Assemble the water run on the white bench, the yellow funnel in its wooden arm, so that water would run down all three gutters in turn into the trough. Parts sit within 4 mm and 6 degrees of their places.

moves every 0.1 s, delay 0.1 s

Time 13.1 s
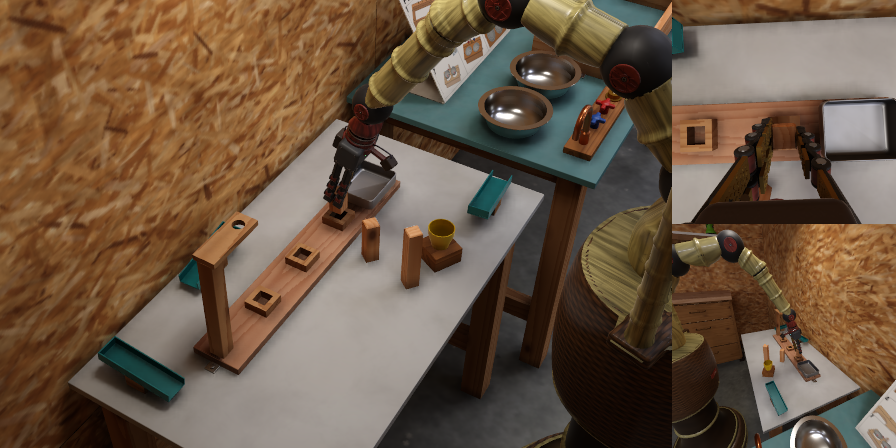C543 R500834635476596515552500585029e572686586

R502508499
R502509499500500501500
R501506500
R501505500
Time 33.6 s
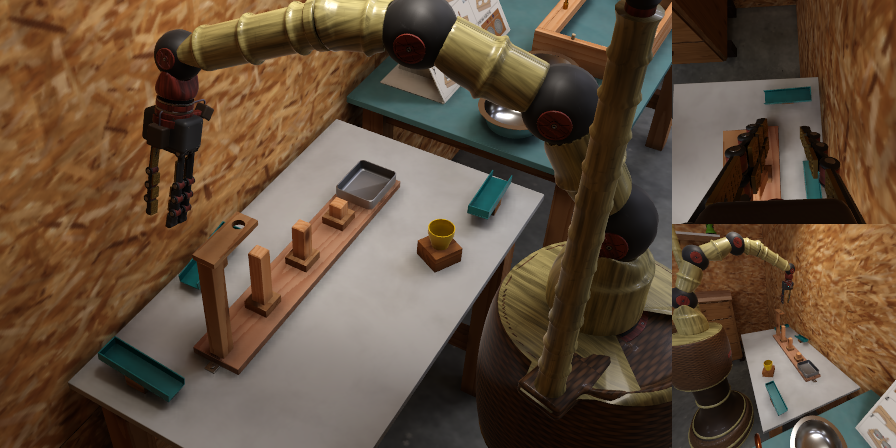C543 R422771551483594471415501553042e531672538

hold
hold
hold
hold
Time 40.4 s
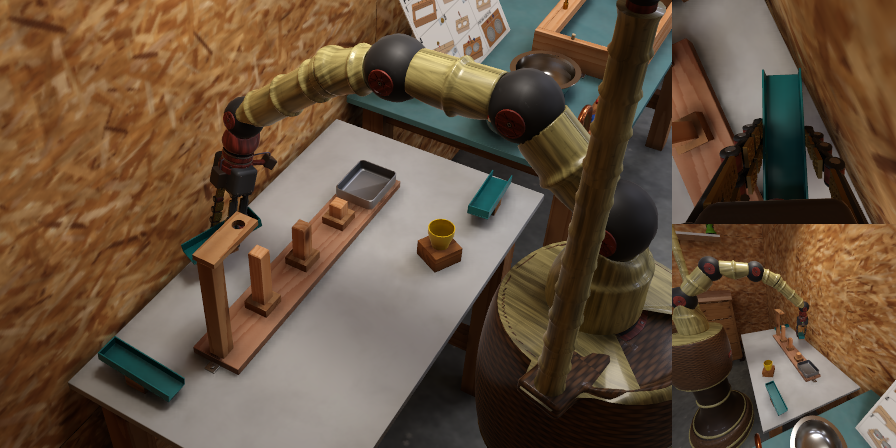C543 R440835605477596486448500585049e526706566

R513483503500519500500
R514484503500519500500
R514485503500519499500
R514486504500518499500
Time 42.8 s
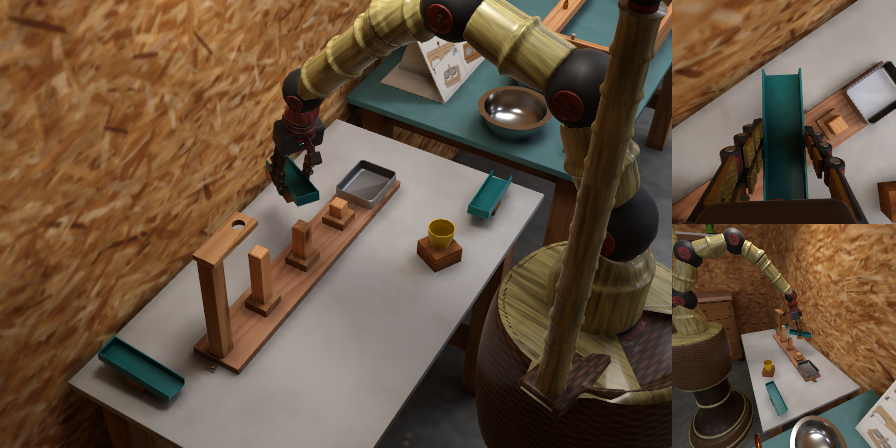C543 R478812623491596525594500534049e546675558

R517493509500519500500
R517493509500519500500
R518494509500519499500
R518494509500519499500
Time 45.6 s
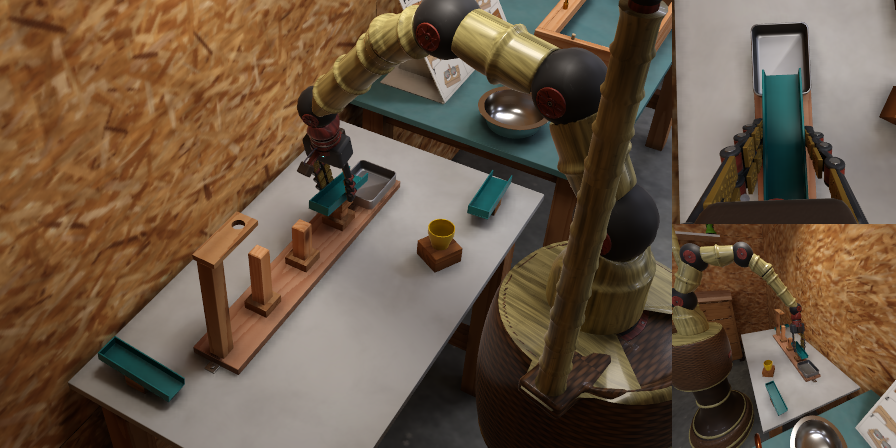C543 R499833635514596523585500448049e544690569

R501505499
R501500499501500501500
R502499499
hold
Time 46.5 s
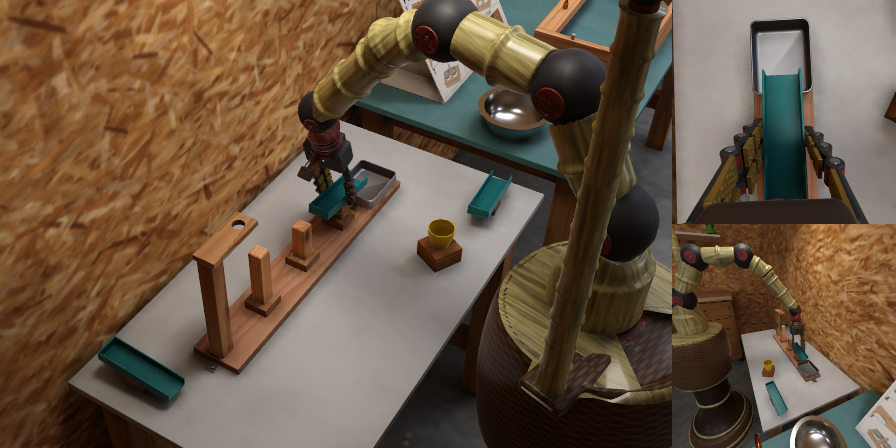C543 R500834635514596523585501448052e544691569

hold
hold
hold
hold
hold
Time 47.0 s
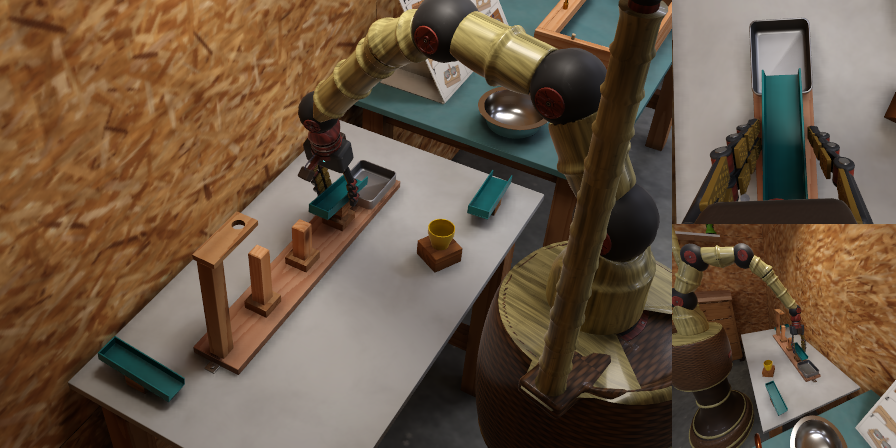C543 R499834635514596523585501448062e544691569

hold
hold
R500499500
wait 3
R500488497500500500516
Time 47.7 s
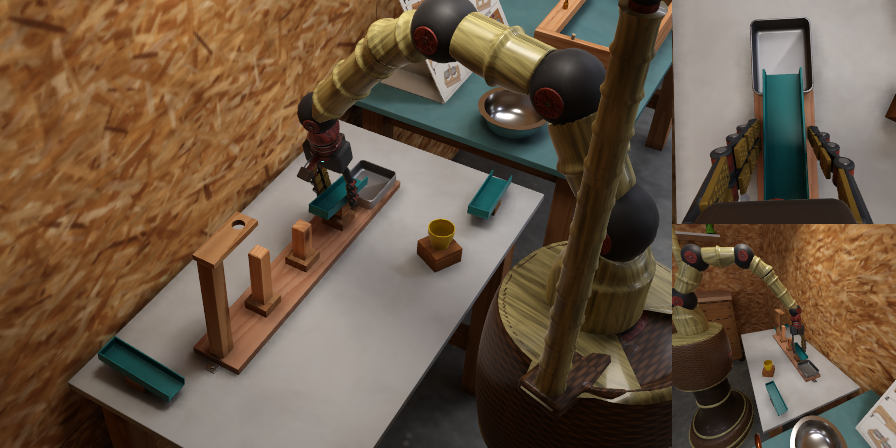C543 R499834635514596523585500448062e543691569

R500477495
R507468497
R519468501499499500500
R534479509
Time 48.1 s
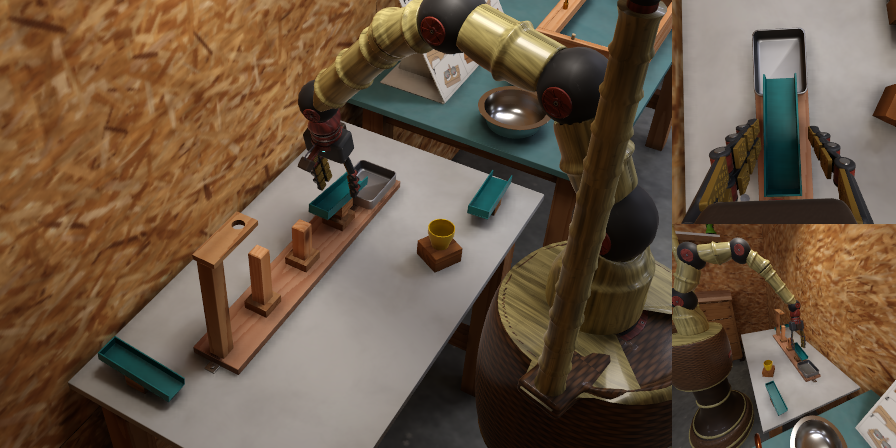C543 R502823634514596524586501448069e548682566

R546492516500499500500
R551500518500499499500
R551501516500499499500
R551503513500498500500
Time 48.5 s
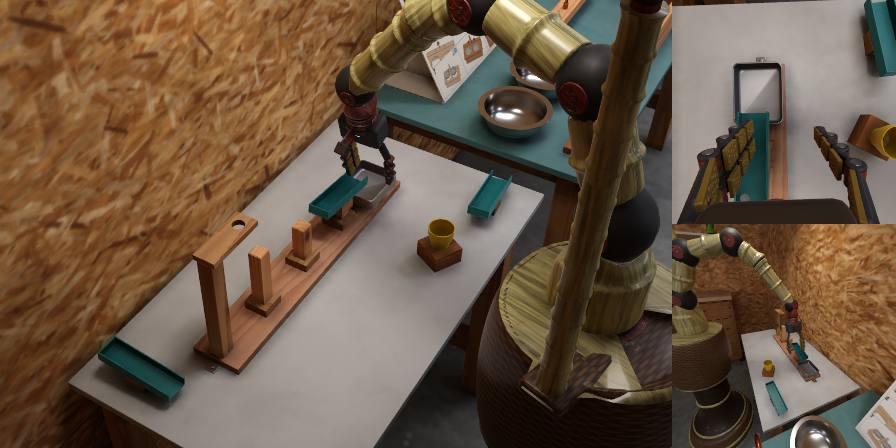C543 R523822641513596523587500450078e559678569

R552504510
R553506508500499499500
R552506507501499499500
R552508506501499499500
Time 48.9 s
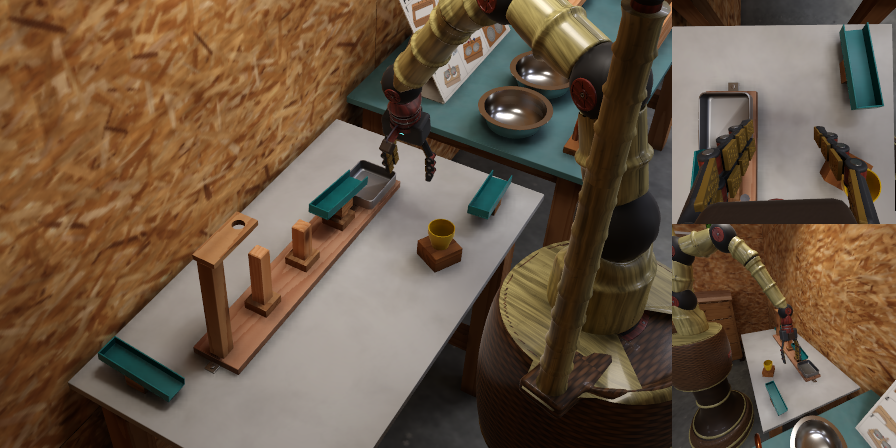C543 R545825645512596524588500452078e570676572

R552508505500499499500
R552509504500498499500
R551509503
R550509502501499499500
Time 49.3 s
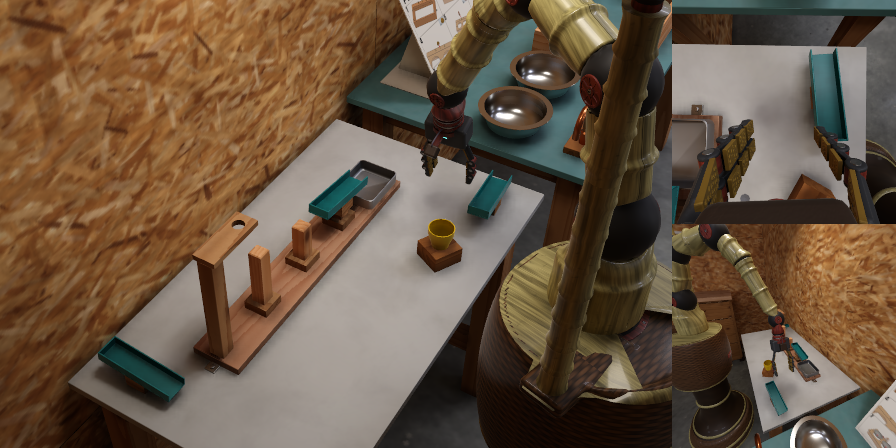C543 R567830647512596524589500454078e581676576

R548510501
R538507502500499499500
R527504500
R513501500
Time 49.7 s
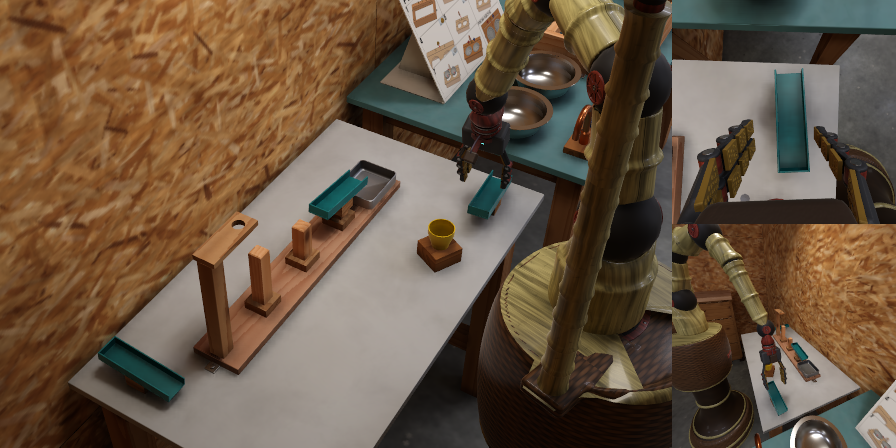C543 R584834648512596524590500455078e589677578

hold
hold
hold
hold
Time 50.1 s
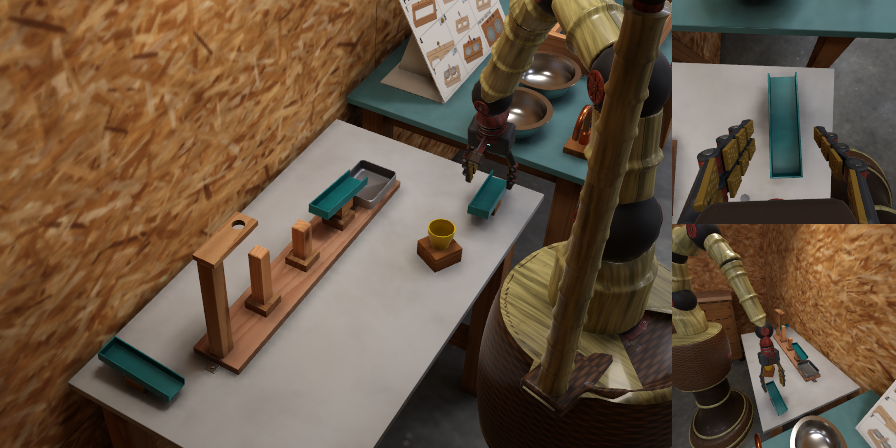C543 R585834648513596524589500455078e590677578

hold
hold
R499498498
hold
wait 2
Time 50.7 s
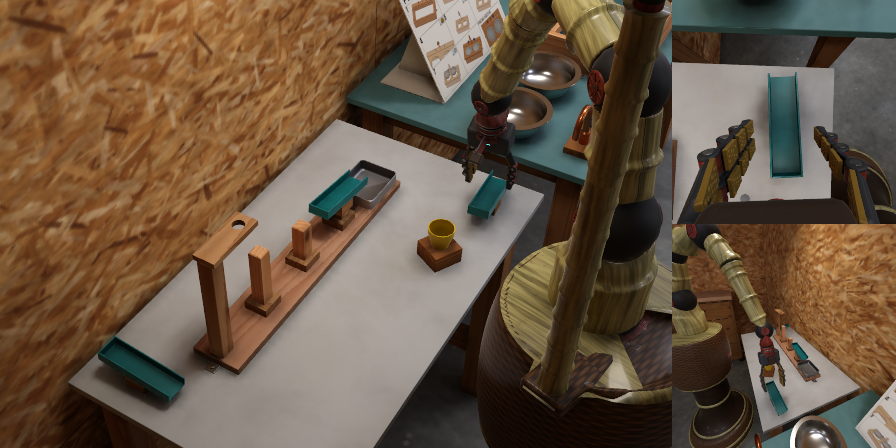C543 R585834647513596524589499455078e590677578

R501508501
R503518502501500500500
R503524503
R503524504501499500460
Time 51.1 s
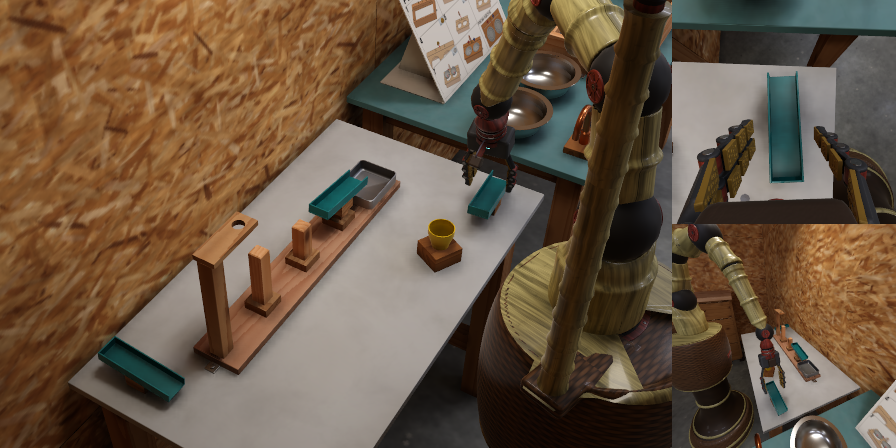C543 R585839648513596524589500455078e589683581

R503521504501499500460
R503516502501500500460
R501507501
hold
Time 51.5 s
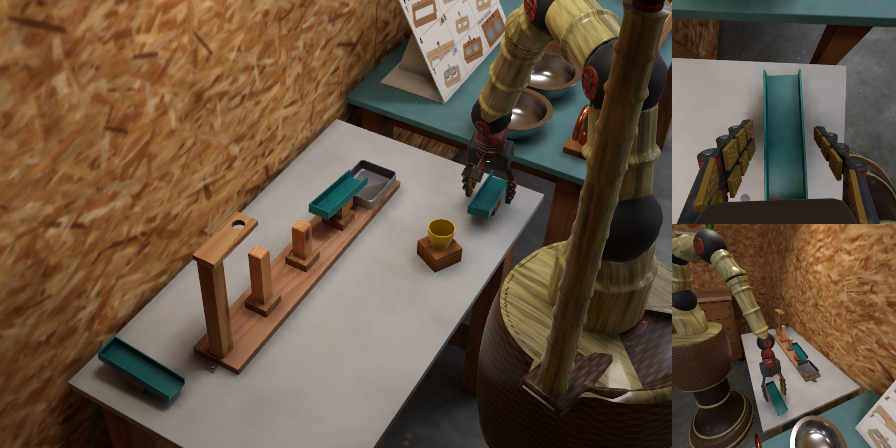C543 R586848650513596525590500456075e590690584

R500498498500500500460
R500498499500500500460
R500498499500500500460
R500498499500500500490
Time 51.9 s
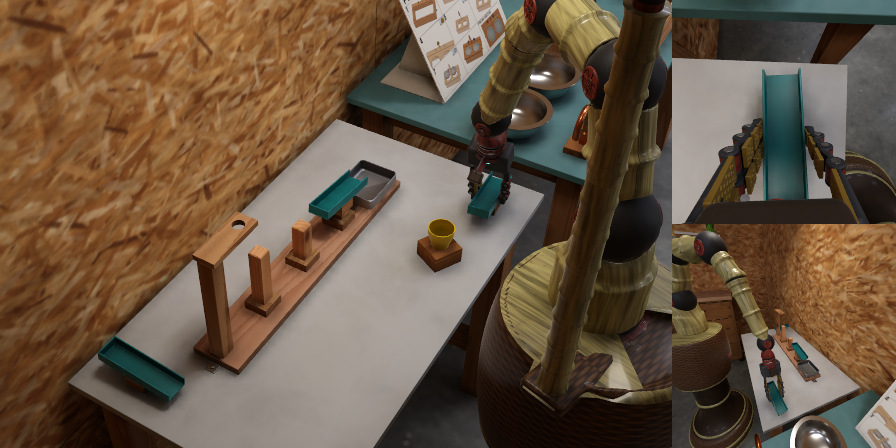C543 R586848650513596525590500456049e590690584

R500498498500500500490
R500498498500500500490
hold
hold
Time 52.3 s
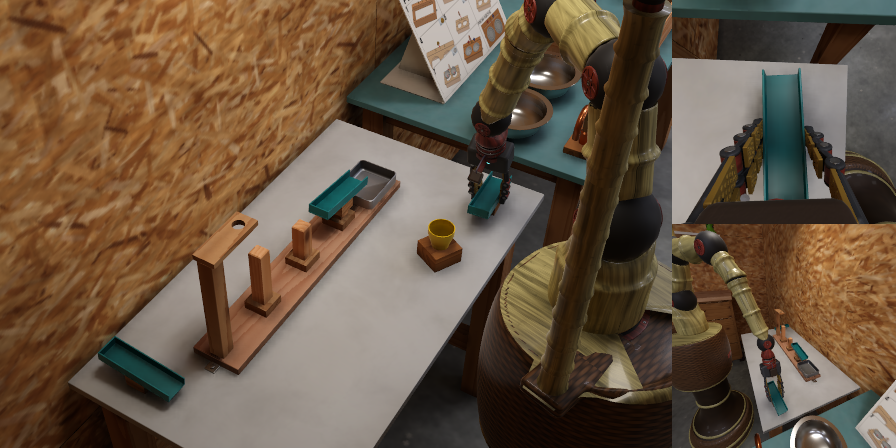C543 R586848650512596525590500456049e590690584

hold
hold
R499487498
R496476497
R482469491
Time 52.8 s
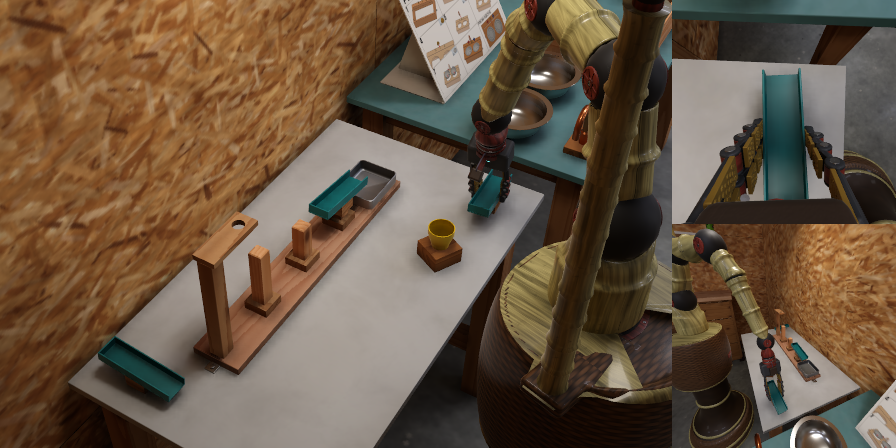C543 R586844650512596525590500456049e590686582

R466470484500501500500
R456473479
R452477477500501500500
R452479477
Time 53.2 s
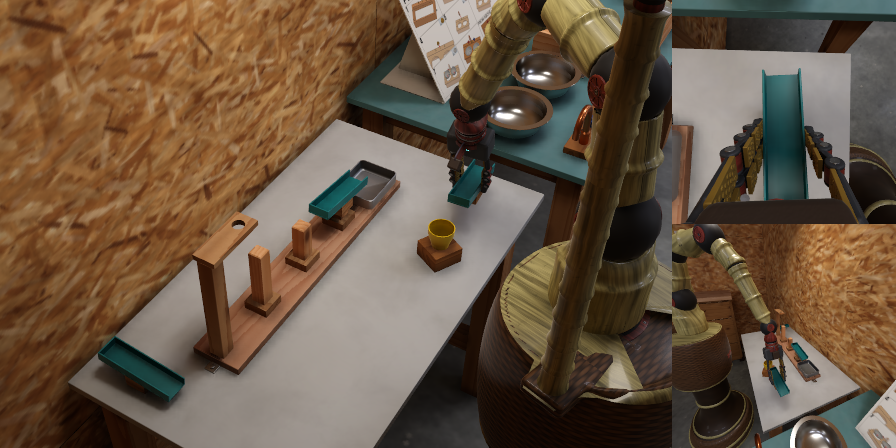C543 R569833642513596526589500455049e581678572

R453478477499501501500
R453478477499502501500
R452479477
R451480477
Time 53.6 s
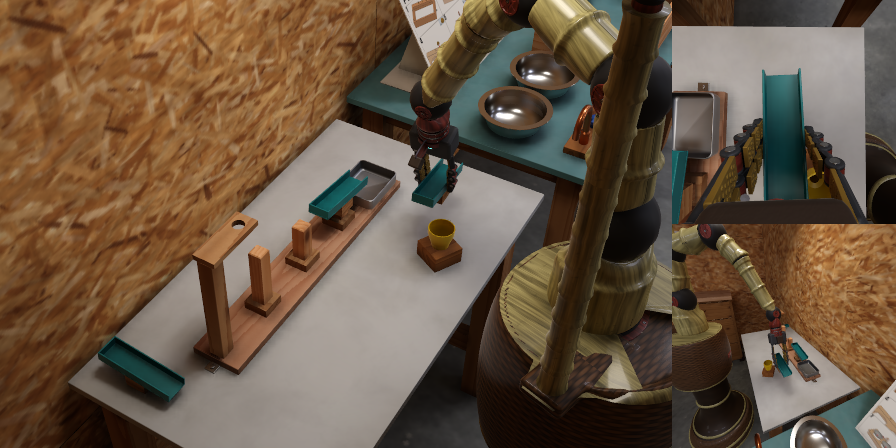C543 R548824633514596525588500453049e573673563

R451480477499501501500
R452482477
R452483477499501501500
R451485477499501500500
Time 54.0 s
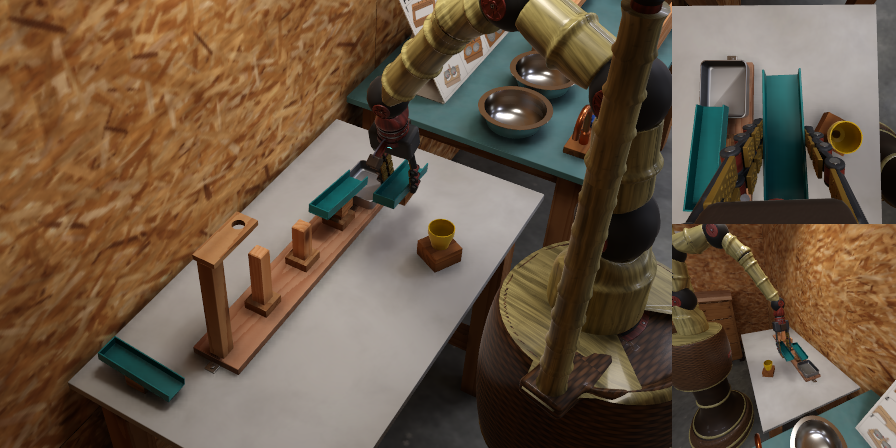C543 R525816622514596525587500451049e564670556

R450486477500501500500
R450489477500501501500
R451491476500501501500
R451493476499501501500
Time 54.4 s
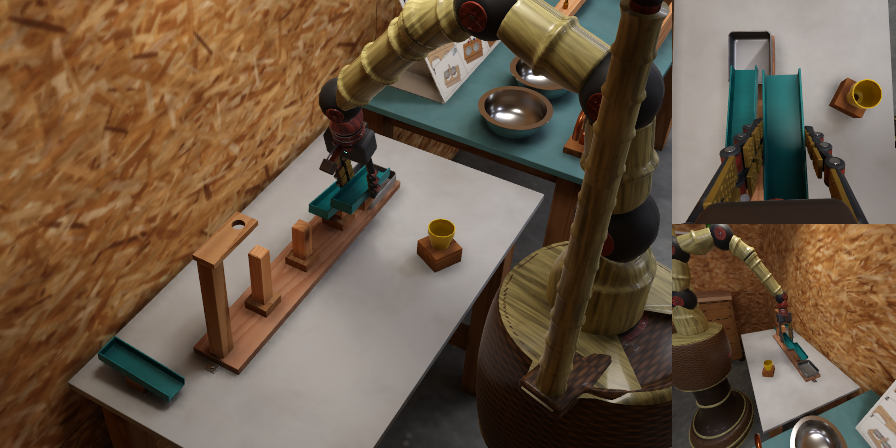C543 R505812613515596525587500450049e554671551

R451495477499501501500
R452497477
R456498479500501501500
R469502485
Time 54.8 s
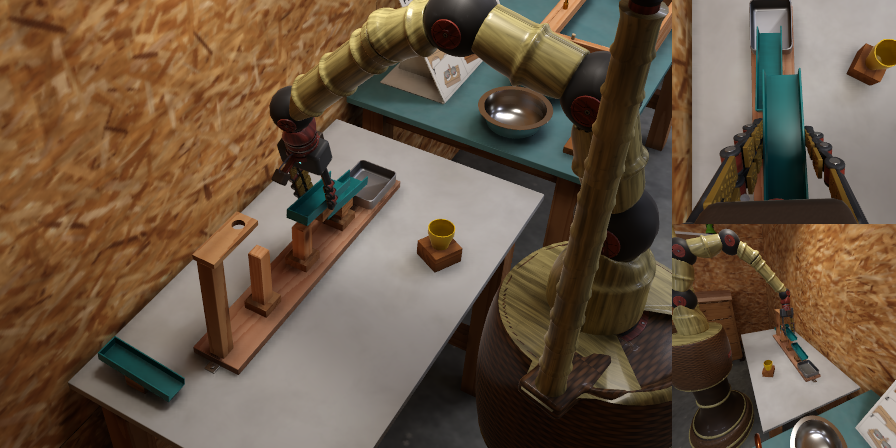C543 R484811604515596524586500449049e543676547

R483507491
R495506497
hold
hold
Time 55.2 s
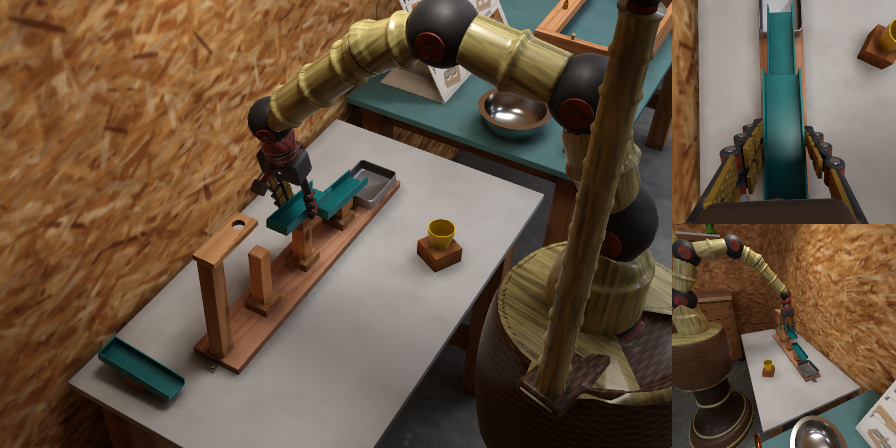C543 R479814602514596524586500448049e540679547

hold
hold
hold
hold
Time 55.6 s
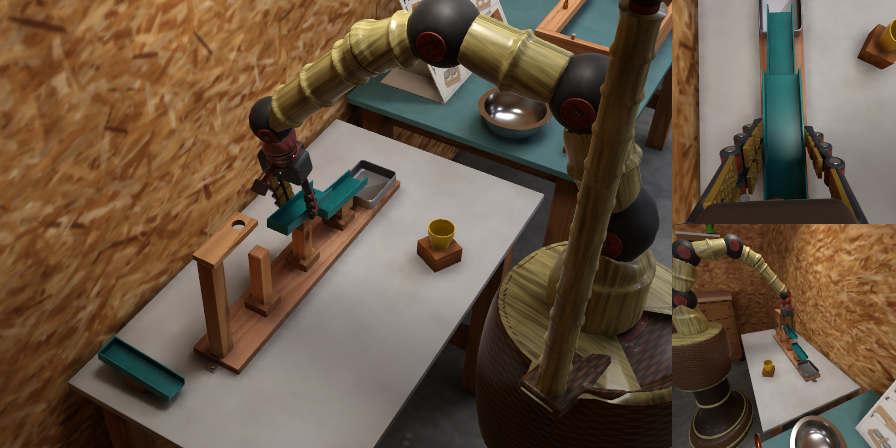C543 R479814602514596524586500448049e540679547

R502498501
hold
hold
hold
R502503501500500499500
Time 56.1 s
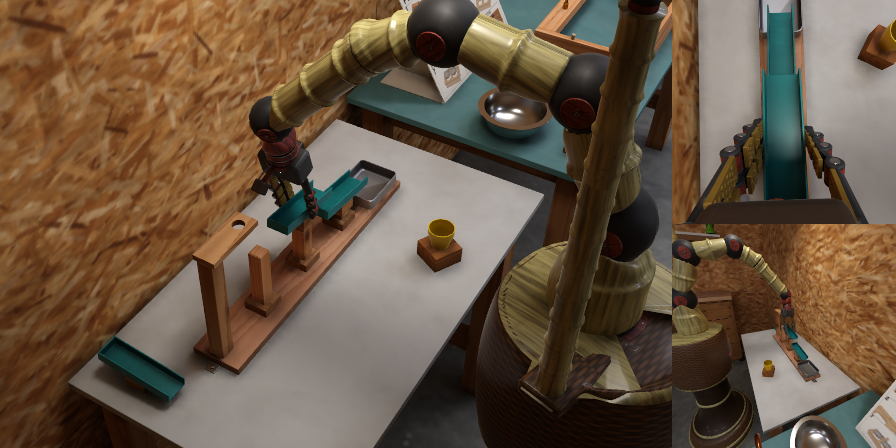C543 R479814602514596524586500448049e540679547

R503507502500501499500
R502507502
R501505501
R502504500
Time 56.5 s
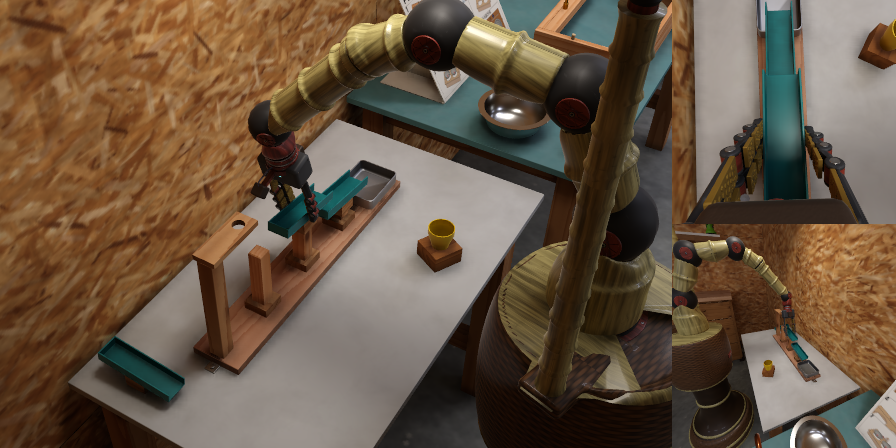C543 R480818603516596524585499448049e539681548

R502505500
R501507500
R501508500
R501504500
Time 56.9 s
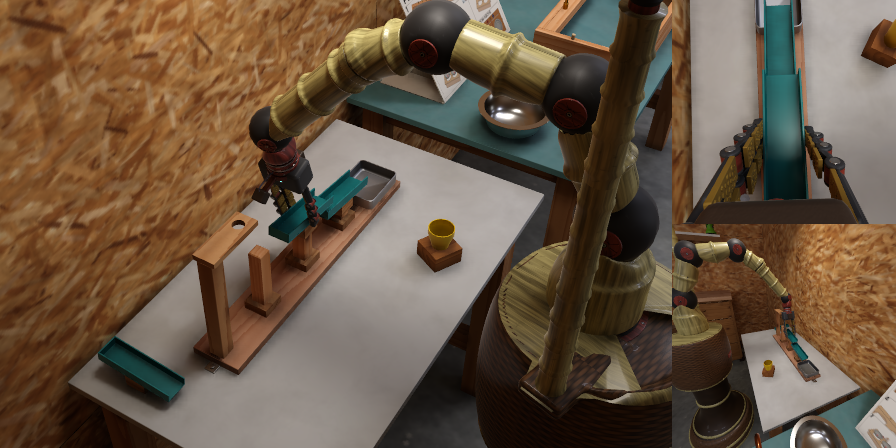C543 R480821603516596524585499448049e537683549

hold
hold
R502500499500500500513
hold
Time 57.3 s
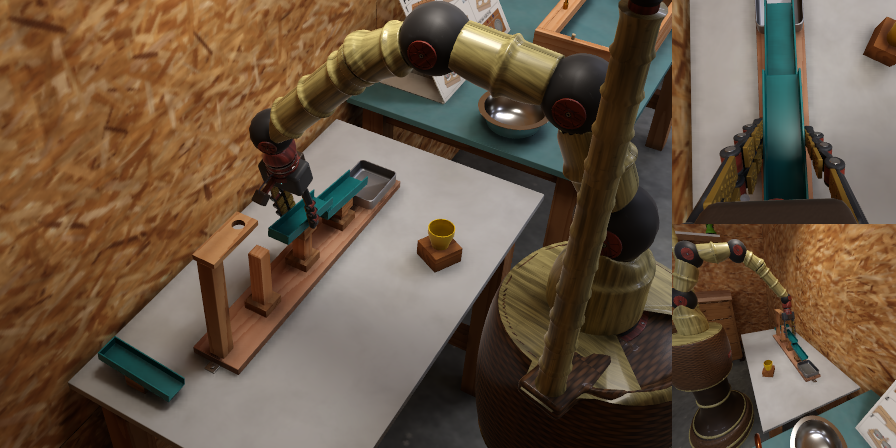C543 R480821603515596524585500448049e537683549

hold
R502500500
hold
hold
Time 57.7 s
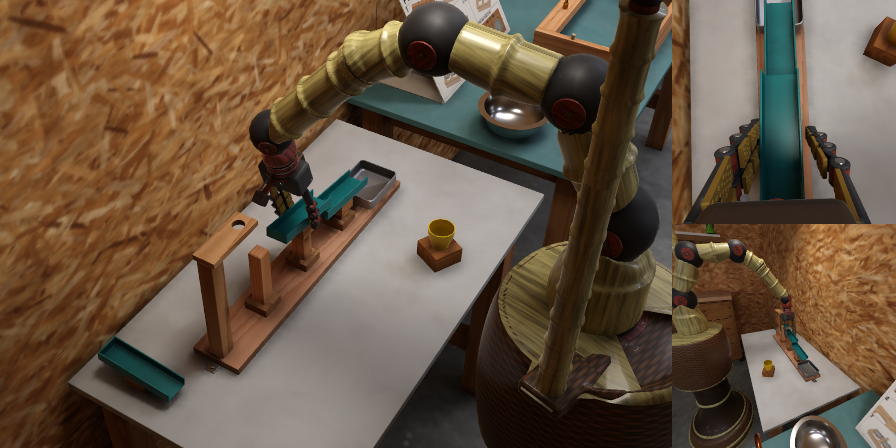C543 R480822603515596524585500448062e537684549

hold
hold
hold
hold
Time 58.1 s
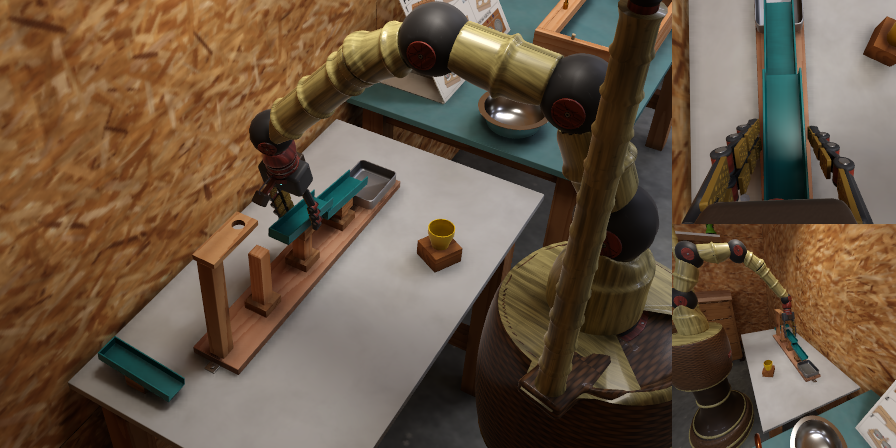C543 R480822603515596524585500448062e537684549

hold
R500487497500500500516
R497475494500499500500
R490464490500493500500
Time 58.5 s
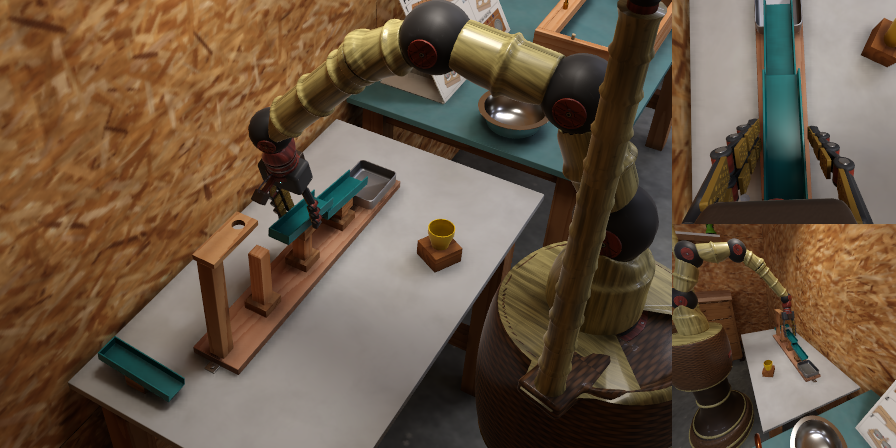C543 R479817602515596524586500448062e539681547

R484463486500487500500
R472472484500483500500
R461487483500482500500
R453496483501481499500
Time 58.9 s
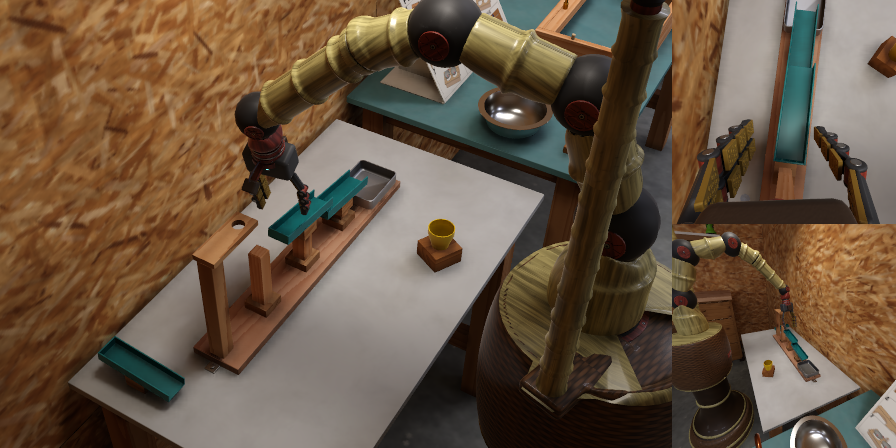C543 R467806595509596527595500469078e537676542

R450500482501481500500
R450499481501481501500
R452498480501481501500
R454498478501481501500
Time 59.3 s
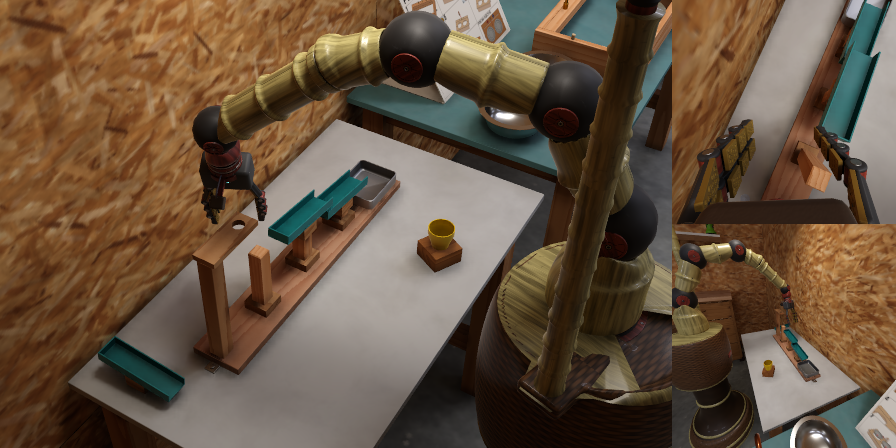C543 R445807587502595531600498498078e528683537

R456499476500480501500
R460500474500480502500
R464500472500481502500
R469499468501481502500
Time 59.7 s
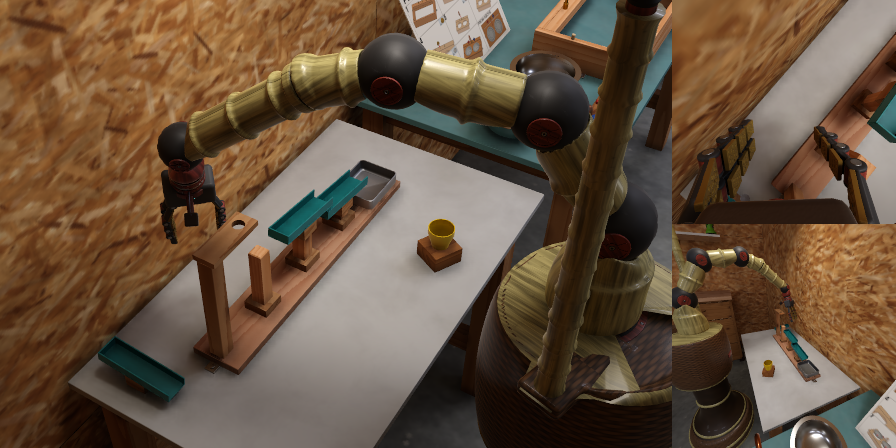C543 R426808576493595530596499527078e520689532

R473499464501481502500
R479500460500481501500
R484501457500481501500
R489501453500480501500
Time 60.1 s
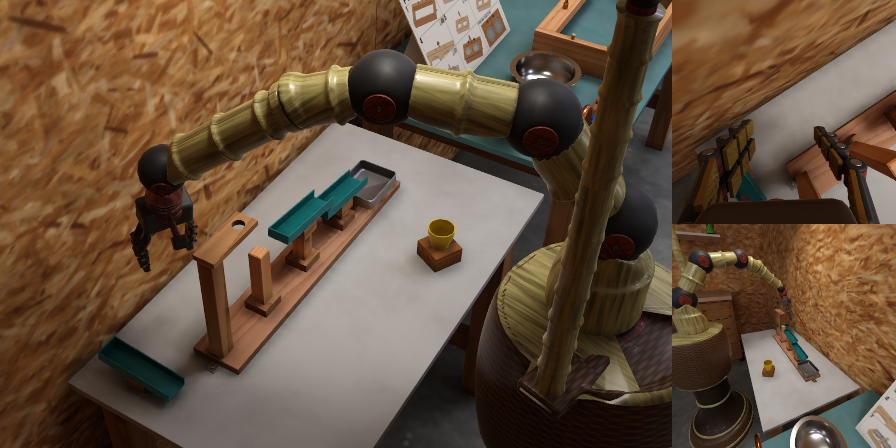C543 R416808559484595528585499553078e518690525

R494501450500480501500
R497502447500481502500
R499505446500482501500
R500515450500483501500
